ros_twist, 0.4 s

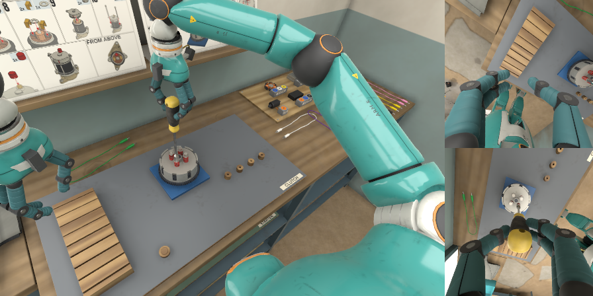R 563 -86 315, -1 -1 -100, -92 -40 1, 25, tips 0 -22 145, 12 20 146, -12 21 146. L 479 209 292, 0 0 -100, 50 -87 0, 30, tips 0 24 145, 12 -23 147, -12 -23 147. Base. Camera 130 133 692, 50 -47 -73, -60 -79 9

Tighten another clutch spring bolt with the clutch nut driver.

right_twist: {linear: {x: 0.000, y: -0.003, z: 0.000}, angular: {x: -0.01, y: -0.02, z: -2.09}}
right_gripper: {position: 0.010}
right_thumb: {thumb_x: 0.000, thumb_y: 0.000, thumb_z: 0.000}
right_index: {index_x: 0.000, index_y: 0.000, index_z: 0.000}
right_middle: {middle_x: 0.000, middle_y: 0.000, middle_z: 0.000}
left_twist: {linear: {x: 0.000, y: 0.000, z: 0.000}, angular: {x: 0.00, y: 0.00, z: 0.00}}
left_gripper: {position: 0.030}
left_thumb: {thumb_x: 0.000, thumb_y: 0.000, thumb_z: 0.000}
left_index: {index_x: 0.000, index_y: 0.000, index_z: 0.000}
left_middle: {middle_x: 0.000, middle_y: 0.000, middle_z: 0.000}
cmd_vel: {linear: {x: 0.000, y: 0.000}, angular: {z: 0.000}}
